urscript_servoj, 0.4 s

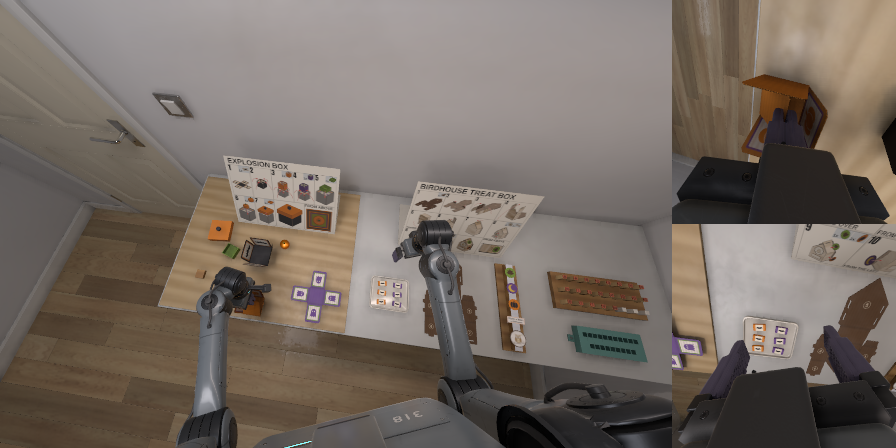R joints -12 -1 7 111 2 -99 -10, 359 -293 202, 0 0 -100, 0 -100 0, 94. L joints -5 6 3 82 -32 -87 99, 336 282 68, -19 7 -98, 92 -33 -20, 4. Torso joints 762. Base. Camera 215 -11 989, 35 -7 -93, -20 -98 0
servoj([-0.2078, -0.0214, 0.1295, 1.9325, 0.0410, -1.7241, -0.1716]) # right
rq_move(0) # right
servoj([-0.0859, 0.1018, 0.0535, 1.4233, -0.5653, -1.5245, 1.7319]) # left
rq_move(245) # left
set_torso([0.762])
set_base([0.000, 0.000, 0.0000])

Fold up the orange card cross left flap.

servoj([-0.2598, 0.0691, 0.1688, 1.6416, -0.6217, -1.4594, 1.6853]) # left
rq_move(243) # left
set_base([0.000, 0.000, -0.0005])
